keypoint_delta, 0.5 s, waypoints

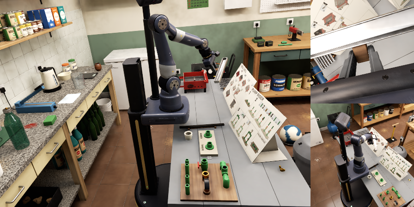R 355 556 1556, 44 88 15, -43 36 -83, 26. Base. Camera 914, -5 44 90, 99 10 0

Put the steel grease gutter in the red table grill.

R432629600408540463441511498 B500500500
